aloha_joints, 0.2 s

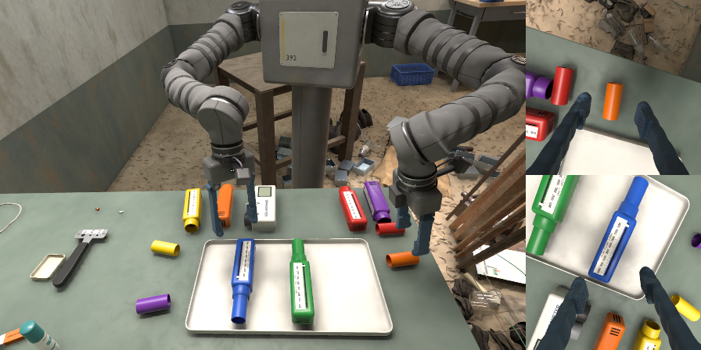R joints 77 12 -74 68 101 -107 35, 661 -23 124, 17 5 -98, 78 -62 10, 70. L joints 76 47 -81 87 -146 122 112, 560 351 95, -9 18 -98, 90 44 -1, 60. Camera 1073 225 609, -74 -31 -60, -35 94 -6
[1.324, 0.828, -1.409, 1.512, -2.554, 2.136, 1.953, 0.48, 1.337, 0.202, -1.298, 1.185, 1.760, -1.867, 0.612, 0.57]

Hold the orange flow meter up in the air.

[1.289, 0.829, -1.406, 1.507, -2.569, 2.105, 1.983, 0.48, 1.314, 0.267, -1.276, 1.294, 1.819, -1.955, 0.184, 0.57]
